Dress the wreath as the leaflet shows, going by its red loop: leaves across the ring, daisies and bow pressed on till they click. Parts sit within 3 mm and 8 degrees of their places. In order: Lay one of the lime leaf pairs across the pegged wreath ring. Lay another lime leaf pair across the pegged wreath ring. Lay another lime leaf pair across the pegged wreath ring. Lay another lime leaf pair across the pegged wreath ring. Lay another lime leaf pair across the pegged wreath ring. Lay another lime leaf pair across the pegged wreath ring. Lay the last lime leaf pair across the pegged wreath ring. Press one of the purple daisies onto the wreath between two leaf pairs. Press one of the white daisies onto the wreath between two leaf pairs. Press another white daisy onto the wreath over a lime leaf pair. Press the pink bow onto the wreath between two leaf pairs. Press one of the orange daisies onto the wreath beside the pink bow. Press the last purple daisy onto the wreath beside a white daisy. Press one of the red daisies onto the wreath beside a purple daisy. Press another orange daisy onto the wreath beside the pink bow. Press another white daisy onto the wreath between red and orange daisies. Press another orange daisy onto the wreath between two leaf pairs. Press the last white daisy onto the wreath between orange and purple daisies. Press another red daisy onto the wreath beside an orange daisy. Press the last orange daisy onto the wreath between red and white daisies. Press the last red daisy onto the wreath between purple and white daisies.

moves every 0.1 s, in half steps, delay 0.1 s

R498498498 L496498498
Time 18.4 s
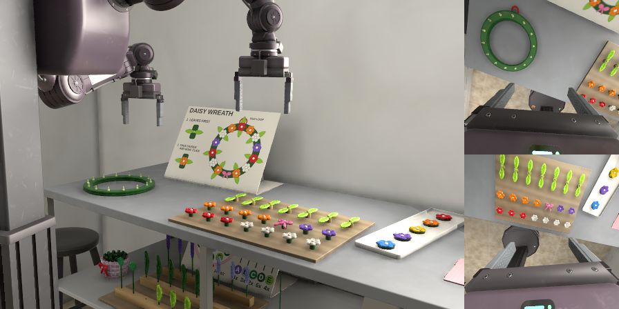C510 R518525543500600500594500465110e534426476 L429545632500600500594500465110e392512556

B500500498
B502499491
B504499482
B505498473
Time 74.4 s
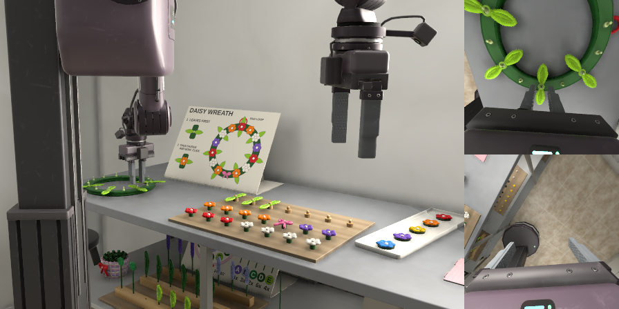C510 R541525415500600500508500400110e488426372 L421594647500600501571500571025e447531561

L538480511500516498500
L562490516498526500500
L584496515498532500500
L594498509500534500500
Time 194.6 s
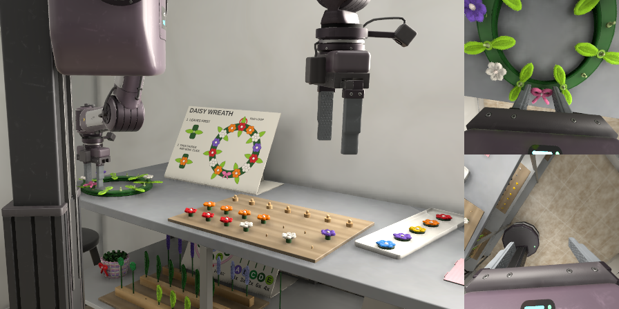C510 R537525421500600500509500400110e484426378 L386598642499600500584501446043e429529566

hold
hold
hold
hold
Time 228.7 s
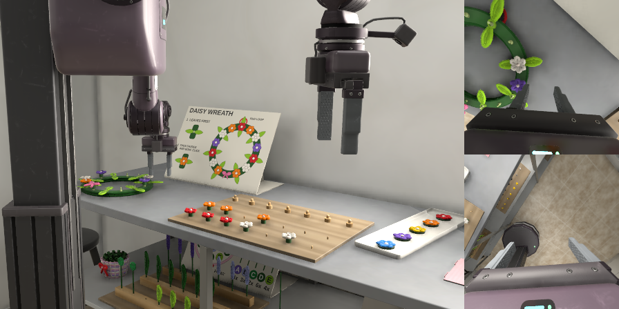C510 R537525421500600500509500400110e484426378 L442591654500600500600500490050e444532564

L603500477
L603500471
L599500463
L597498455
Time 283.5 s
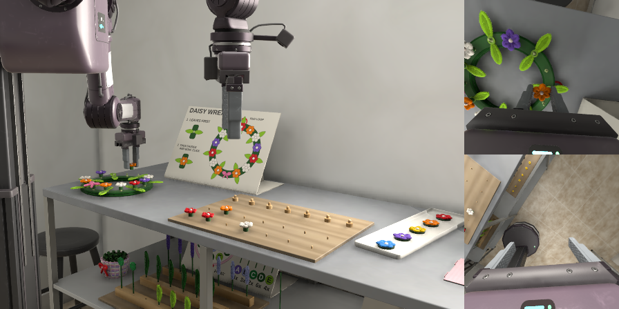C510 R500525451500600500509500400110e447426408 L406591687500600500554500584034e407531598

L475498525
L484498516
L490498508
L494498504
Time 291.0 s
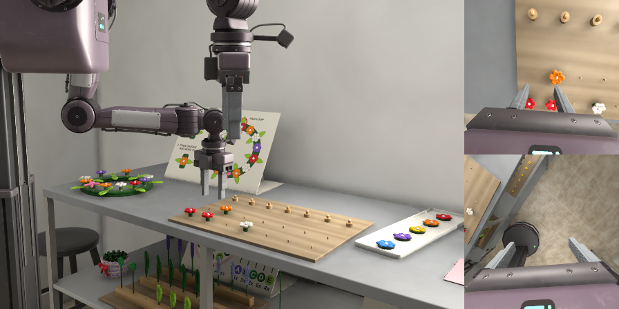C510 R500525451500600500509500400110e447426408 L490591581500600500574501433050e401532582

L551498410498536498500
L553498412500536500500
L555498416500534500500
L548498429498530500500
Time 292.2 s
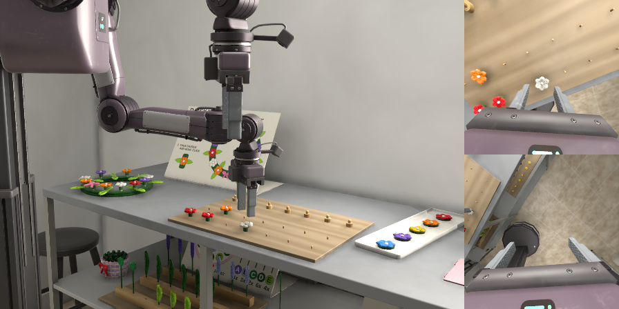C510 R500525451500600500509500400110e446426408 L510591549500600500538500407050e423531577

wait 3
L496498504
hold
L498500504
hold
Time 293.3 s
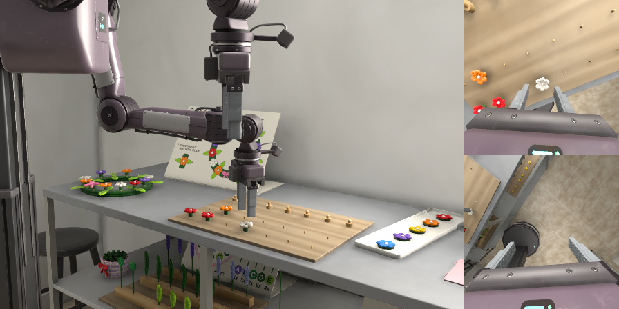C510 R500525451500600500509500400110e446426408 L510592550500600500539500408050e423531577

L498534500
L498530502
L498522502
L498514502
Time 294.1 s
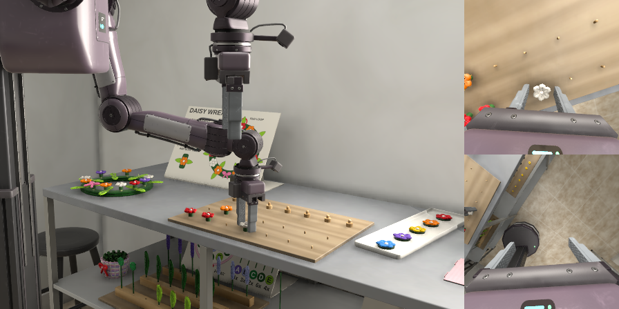C510 R500525451500600500509500400110e446426408 L510601549500600500542500409050e424530576

hold
L496500500500500500500
hold
L498498502
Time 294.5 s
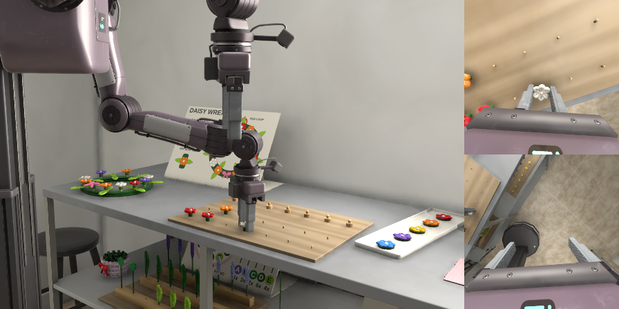C510 R500525451500600500509500400110e446426408 L510601549500600500542500409031e424530576

hold
L498498502500500500496
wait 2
L498486502500500500504
L498472502
L496464506
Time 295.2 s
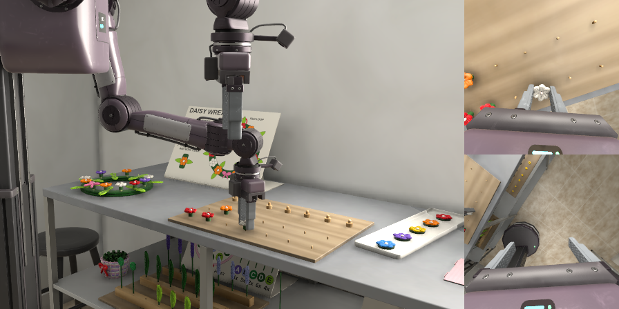C510 R500525451500600500509500400110e446426408 L510598549500600500542500409031e424531576

L494460512
L487466526
L477476545
L466488571
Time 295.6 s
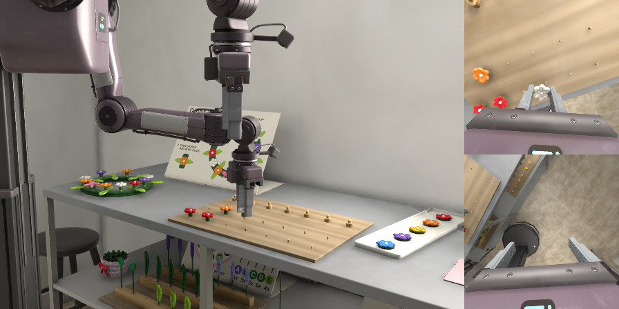C510 R500525451500600500509500400110e446426408 L507591555500600500542500409031e419532578

L459496591500498500500
L455500599
L455500601
L457500601
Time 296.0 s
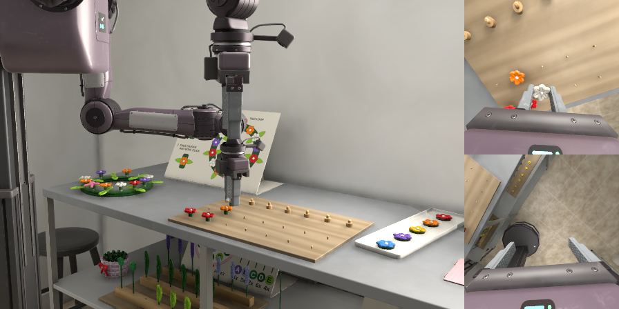C510 R500525451500600500509500400110e446426408 L498591576500600500543500410031e408533581

L459500601
L459498599500498500500
L459498599
L457500601
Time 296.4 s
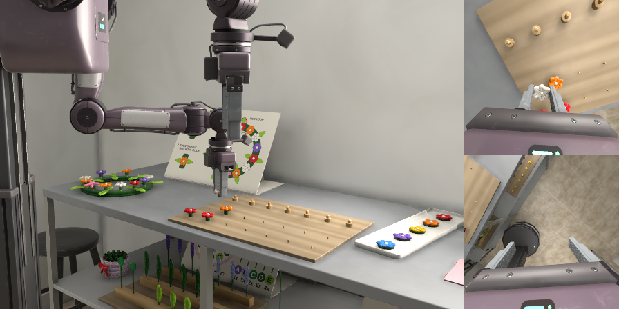C510 R500525451500600500509500400110e447426408 L490591598500600499544499410031e401532579

L457500601
L455500599
L453500597502498500500
L451500597
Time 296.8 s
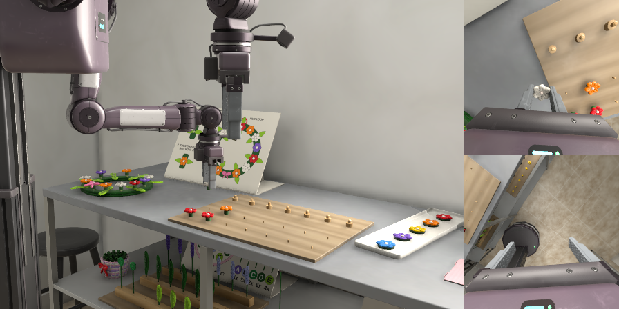C510 R500525451500600500509500400110e447426408 L480591620500600500544499410031e401532577

L449500596
L447500594
L443498592500498500500
L439498590
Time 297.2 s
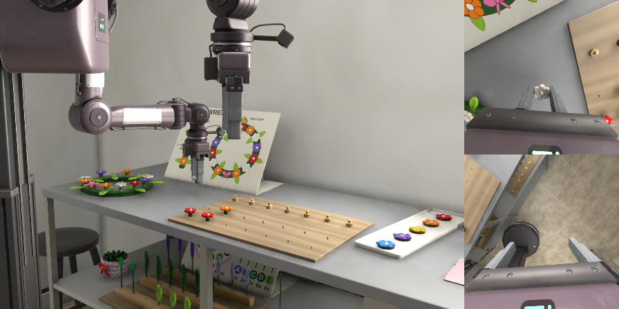C510 R500525451500600500509500400110e447426408 L469591640501600500545499411031e405533578

L435500588
L433500586
L427498582
L424498578500498502500
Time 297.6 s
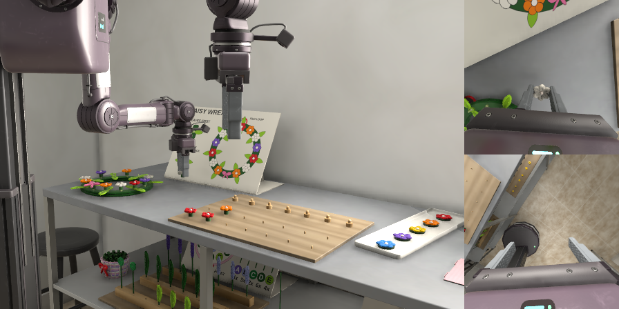C510 R500525451500600500509500400110e447426408 L455591659501600499545499411031e409533583

L420498574
L414500565
L410500561502498500500
L408498555
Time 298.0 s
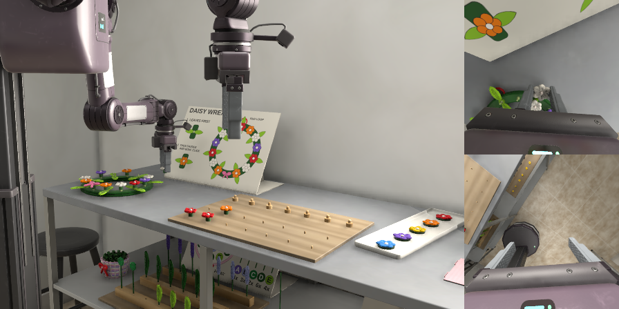C510 R500525451500600500509500400110e447426408 L436591675500600499546499411031e409532590

L404498549
L401498543
L401498539
L405498531
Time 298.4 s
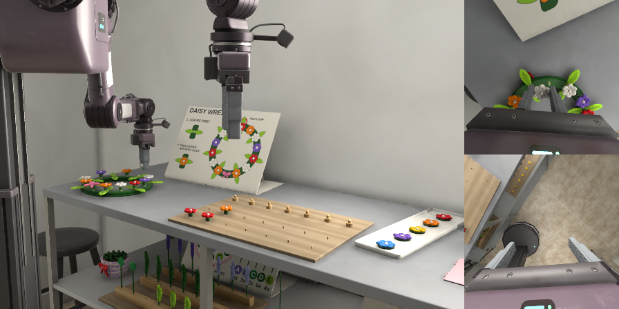C510 R500525451500600500509500400110e447426408 L415591685500600500547500411031e407531597

L413498523500498500500
L425500516
L438498512
L452498507
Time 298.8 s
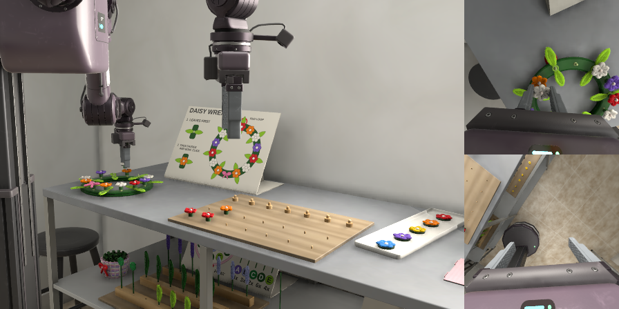C510 R500525451500600500509500400110e447426408 L399591689500600499547499412031e403530602

L464498505
L476500503
L484500502
hold
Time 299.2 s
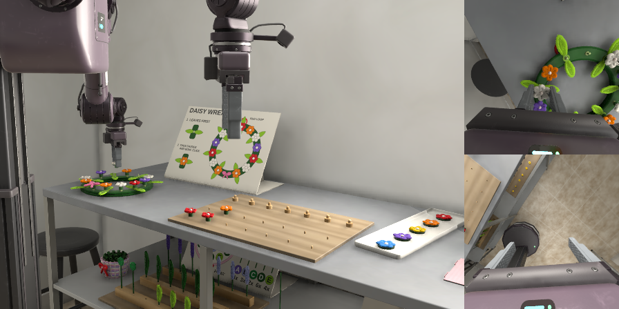C510 R500525451500600500509500400110e447426408 L393591690500600500547500412031e401529603

hold
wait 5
L498498496
hold
hold
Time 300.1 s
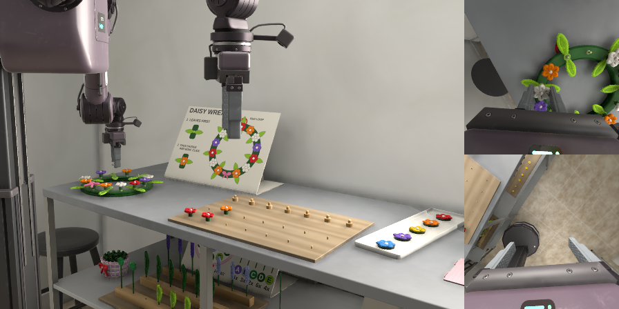C510 R500525451500600500509500400110e447426408 L393591690500600500547500412031e401529603

hold
L494506498500496500500
L488512496500492500500
L488516496502492500500
L492518496502494500500
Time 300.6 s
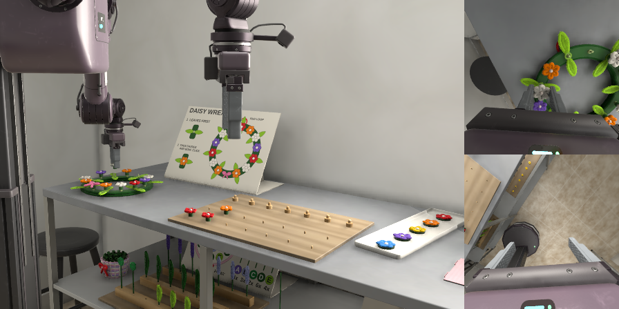C510 R500525451500600500509500400110e447426408 L392593689500600500551500414031e400530602

L494516496
L496512500
L498510500
L500510500
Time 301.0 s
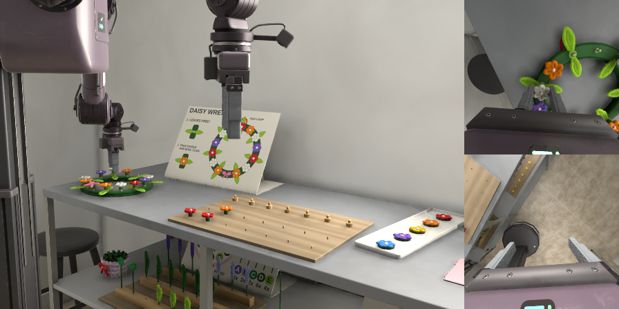C510 R500525451500600500509500400110e447426408 L391596689500600500552500415031e399529602

L500512500
L498514498
hold
L498506498
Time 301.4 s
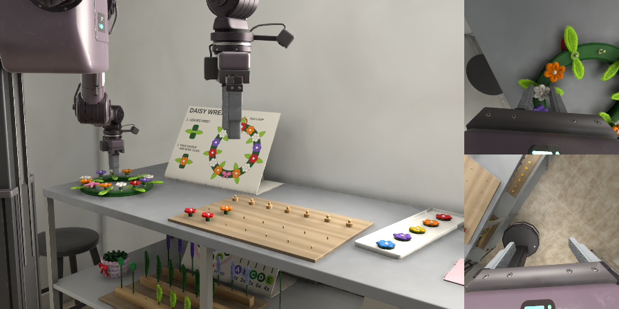C510 R500525451500600500509500400110e447426408 L391598689500600500552500415031e399529602

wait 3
L498500498
L498494498
hold
hold
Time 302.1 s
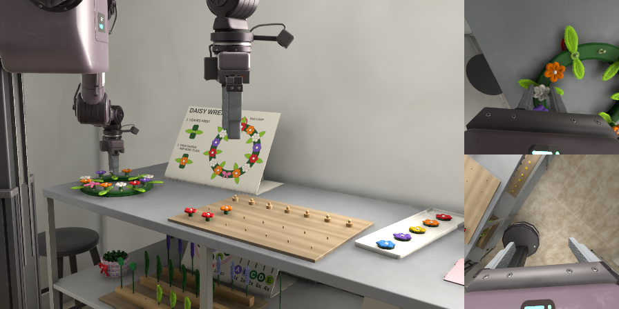C510 R500525451500600500509500400110e447426408 L391598689500600500552501415031e399530602

hold
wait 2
L500500500
L500504500
L498504500
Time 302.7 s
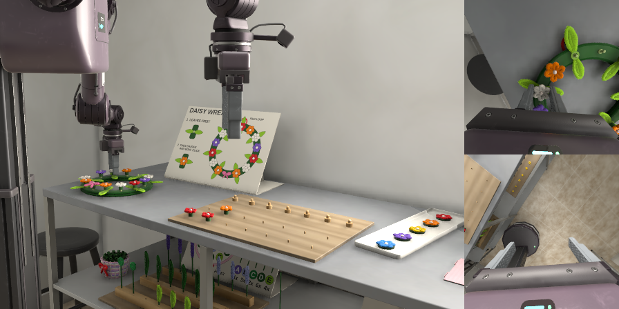C510 R500525451500600500509500400110e447426408 L391598689500600500552500415031e399529602

L498504498500500500515
L498504498500500500510
hold
hold
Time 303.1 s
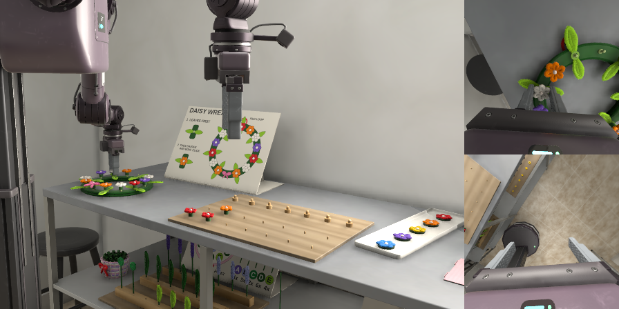C510 R500525451500600500509500400110e447426408 L391598689500600500552500415031e399529602

hold
hold
L498496500
L498482500
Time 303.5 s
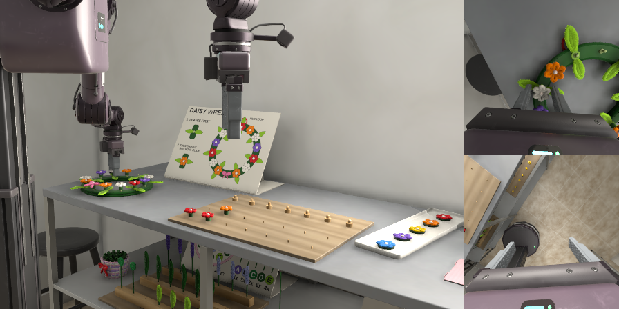C510 R500525451500600500509500400110e447426408 L391599689500600500552500415041e399529602

L500468498
L504466496500498500500
L508472496500496500509
L524482491500490500500
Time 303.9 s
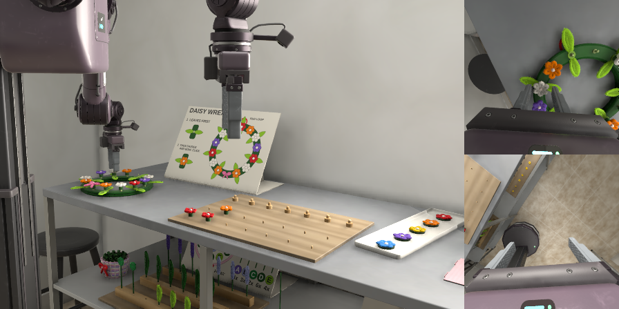C510 R500525451500600500509500400110e447426408 L392593689500600500553500415041e401530601

L547490483500484500500
L573496472500474500500
L591498465500466500500
L599500457500462498500
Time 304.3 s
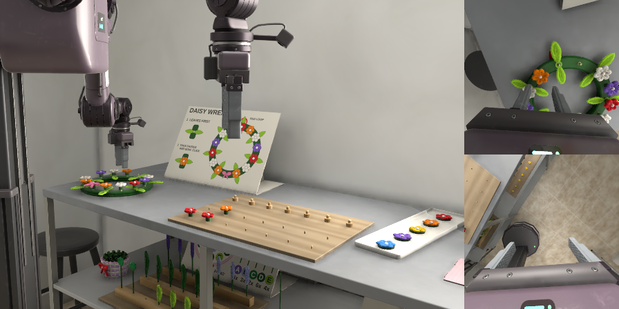C510 R500525451500600500509500400110e447426408 L402591685499600500563501422049e405531596

L599500453500462498500
L596500449498462500500
L594500445498462500500
L590500441500464500500
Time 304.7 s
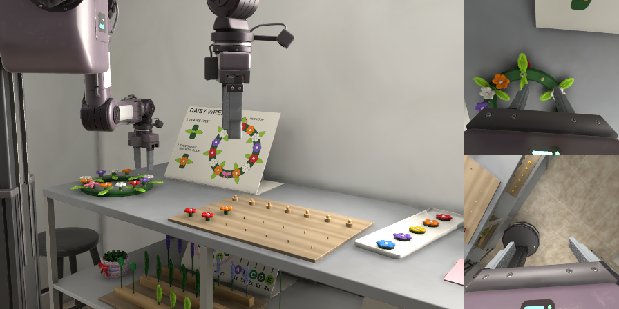C510 R500525451500600500509500400110e447426408 L424591675500600500583500444050e408532587

L588500437500464498500
L586500433500462498500
L582500428500462500500
L576500424500464500500
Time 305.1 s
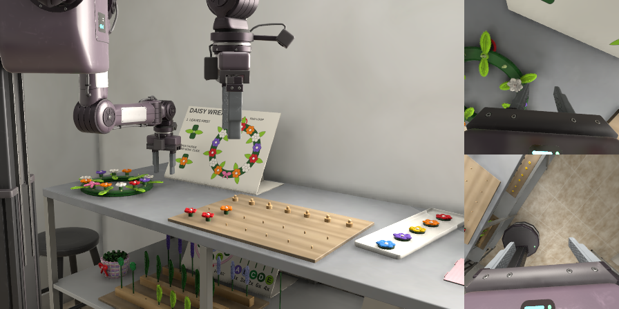C510 R500525451500600500509500400110e447426408 L446591659500600500596500473050e404533578

L572498420500464498500
L567498416498462498500
L563500412498462500500
L559500410500462500500
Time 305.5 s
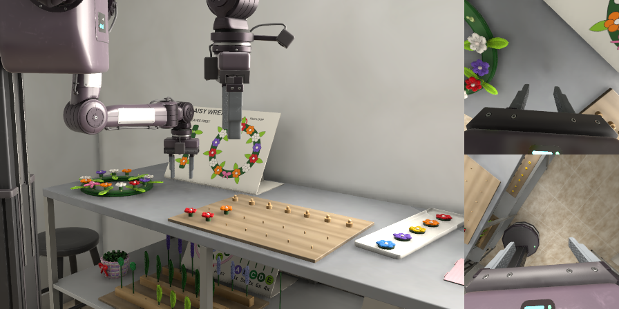C510 R500525451500600500509500400110e447426408 L462591640500600500600500502050e399532575

L553500408500464500500
L549500403500464498500
L545500401500462498500
L537500399498462500500
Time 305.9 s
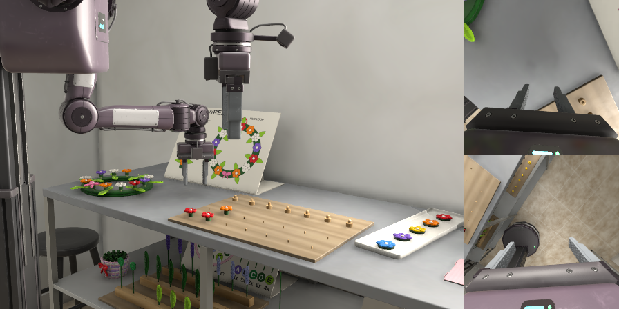C510 R500525451500600500509500400110e447426408 L474591619500600501595500530050e395532578

L533498397498462500500
L529498395500462500500
L525500395500464500500
L521500395498464498500e514502512
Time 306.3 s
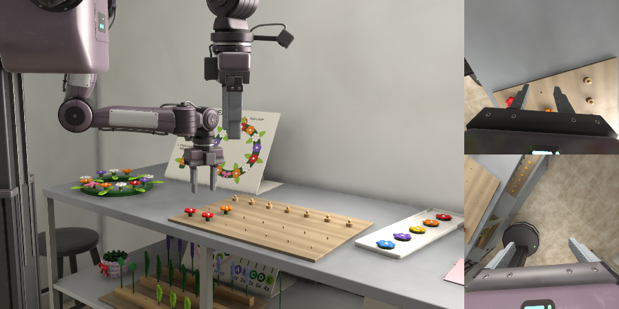C510 R500525451500600500509500400110e447426408 L480591599499600501585500553050e395532582

L517498396498464498500e518502507
L511498410498468500500
L506498430498476500500
L503500454500484500500
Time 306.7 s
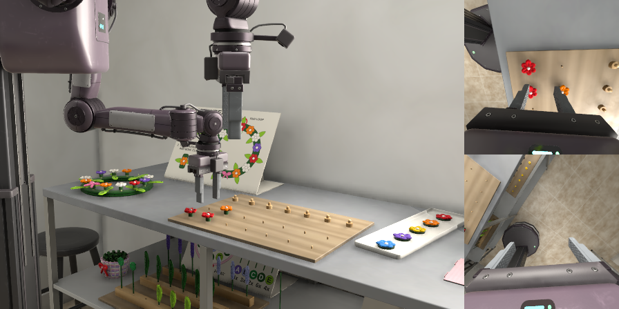C510 R500525451500600500509500400110e447426408 L484591574500600500566500575050e400532585

L501500474500490500500
L498498488
hold
hold
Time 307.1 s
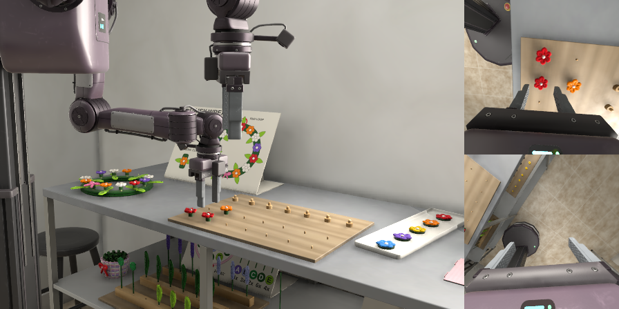C510 R500525451500600500509500400110e447426408 L484591569499600500561500579050e401532586

hold
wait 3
L498500504
hold
hold
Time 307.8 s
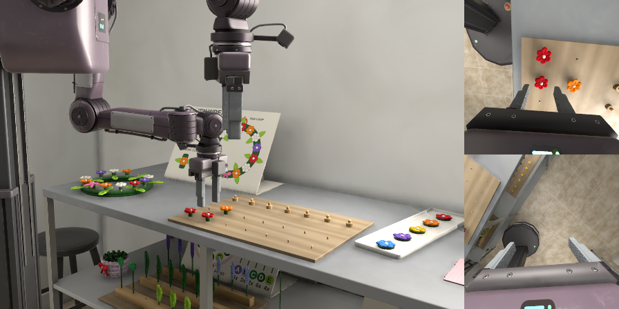C510 R500525451500600500509500400110e447426408 L484591569500600500561500579050e401532585

hold
L498510502500502498500
L498524502500506498500
L496532502500506500500
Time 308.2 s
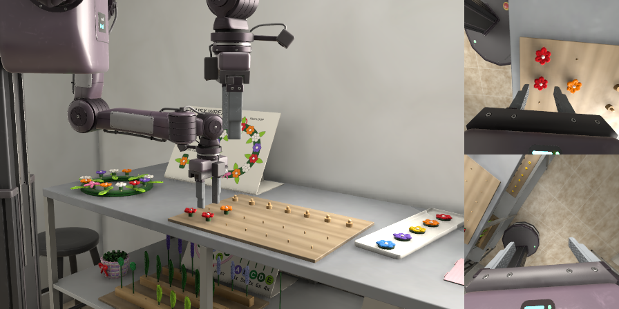C510 R500525451500600500509500400110e447426408 L485594569500600500563500578050e400532583

L496534500
L498530500
L498522502
L498514504
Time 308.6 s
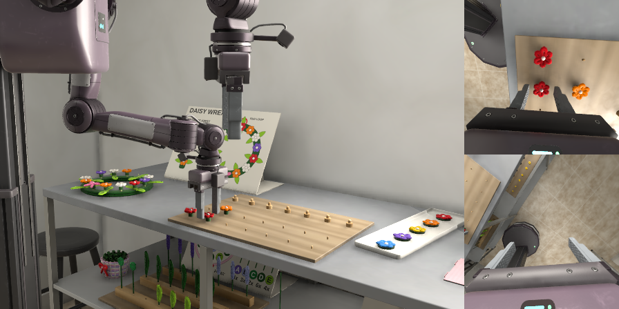C510 R500525451500600500509500400110e447426408 L484600569500600500564500577050e400532577

L498506502
L498502502
hold
hold
L498498500498502500478
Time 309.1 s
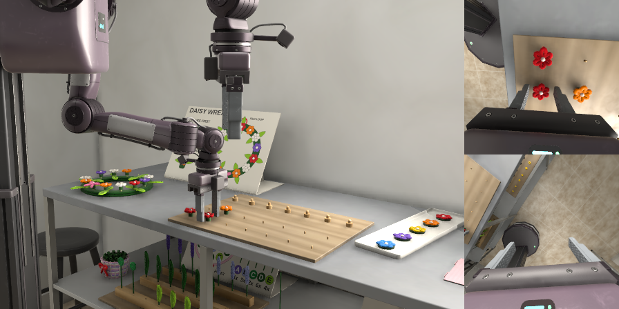C510 R500525451500600500509500400110e447426408 L484601569500600500564500577050e399532576

hold
L498500502500500500500
hold
hold
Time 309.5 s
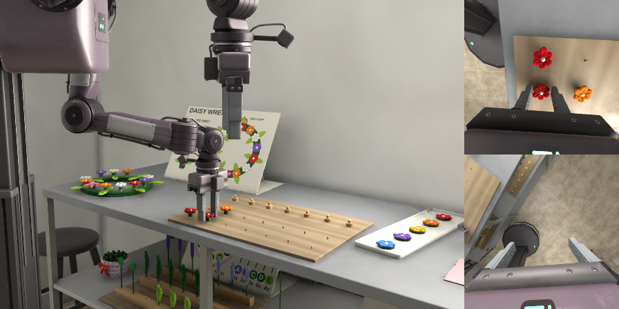C510 R500525451500600500509500400110e447426408 L484601569500600500564500577032e399532575

L500498502500500500493
hold
hold
L498486500
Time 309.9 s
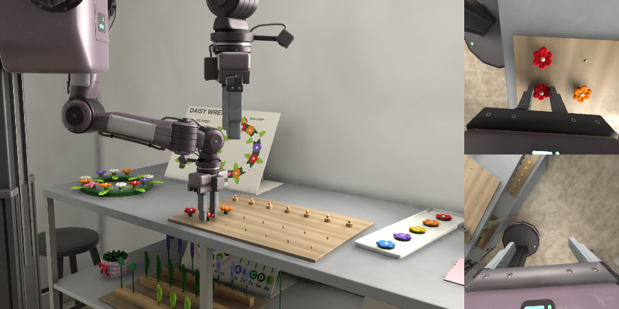C510 R500525451500600500509500400110e447426408 L484601569500600500564500577031e400532576

L498472502
L496464506
L494462510
L485466526
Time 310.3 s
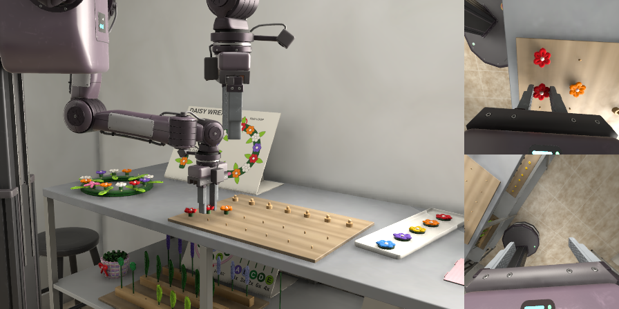C510 R500525451500600500509500400110e447426408 L484594570500600500564500577031e399532582

L475476543500498500500
L462488567
L455496587500496500500
L455500597
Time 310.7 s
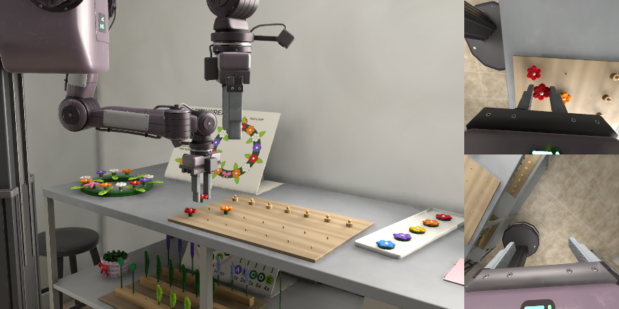C510 R500525451500600500509500400110e447426408 L477591584500600500563500578031e391531584

L459502599500496500500
L461500599
L461500599502498500500
L463500601502496500500
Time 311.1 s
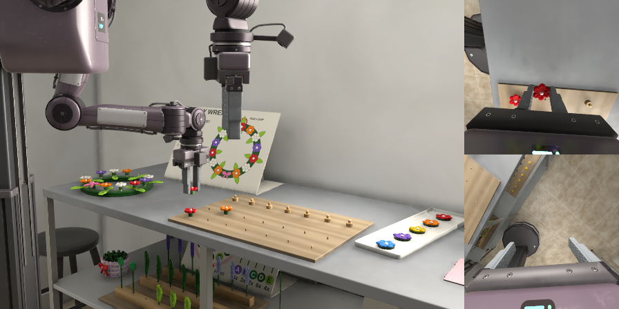C510 R500525451500600500509500400110e447426408 L469591606500600500561500579031e387530576

L465500601
L465500601500496500500
L463500601
L461500601500496500500
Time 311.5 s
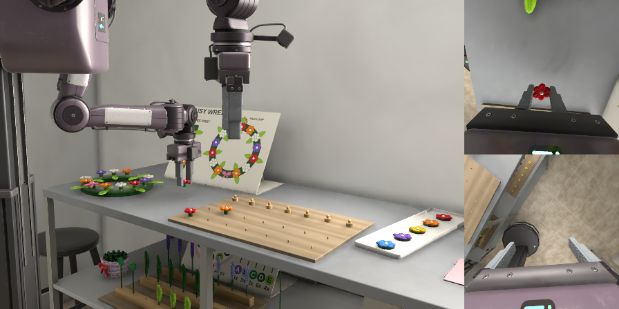C510 R500525451500600500509500400110e447426408 L461591628500600499559500581031e394531573

L459500599
L455500597502498500500
L451498595502496500500
L447498592
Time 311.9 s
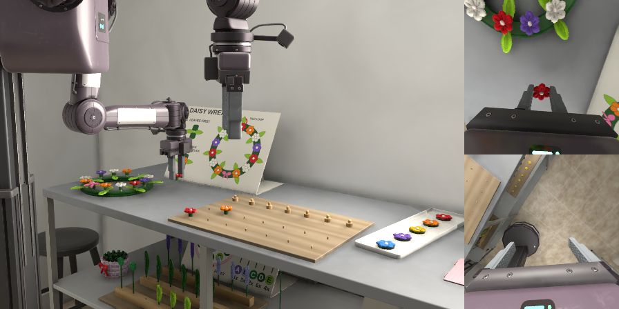C510 R500525451500600500509500400110e447426408 L452591649500600499557500582031e402532577

L445500590502496500500
L439500586
L433498582500496500500
L426498578500496500500
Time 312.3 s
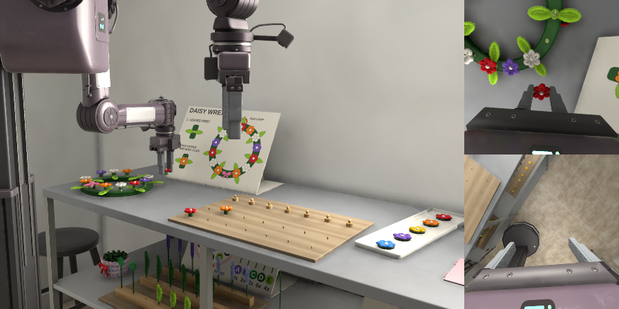C510 R500525451500600500509500400110e447426408 L439591668500600499555500584031e408533585

L422500572
L424500560502498502500
L428498548502496500500
L437498538500496500500
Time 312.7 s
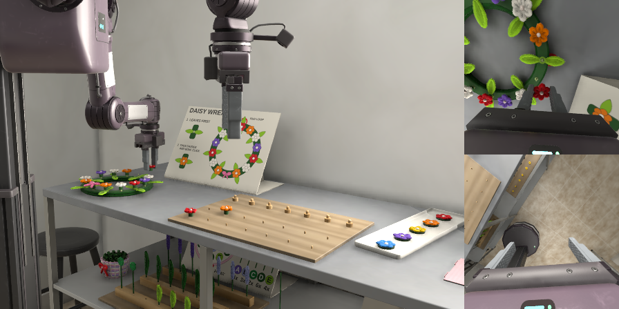C510 R500525451500600500509500400110e447426408 L423591682500600500553500585031e410532594

L445498530
L457498521
L468498513
L478498509
